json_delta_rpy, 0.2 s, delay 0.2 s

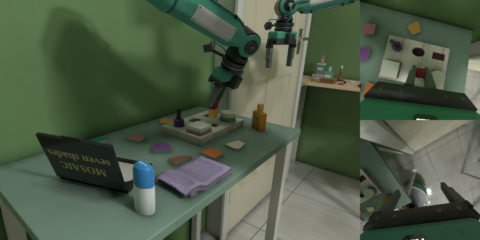R 581 -253 195, 0 0 -100, 0 -100 0, 110. L 530 106 98, 41 14 -90, 33 -94 0, 20. Camera -116 626 304, 81 -50 -31, -52 -85 1

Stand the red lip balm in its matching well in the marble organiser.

{"right": {"position": {"x": 0.0, "y": -0.1, "z": 0.0}}, "left": {"position": {"x": -1.5, "y": 0.8, "z": 0.0}, "rotation": {"roll": 0.0, "pitch": 0.0, "yaw": -0.2}, "grip": 0.13}}
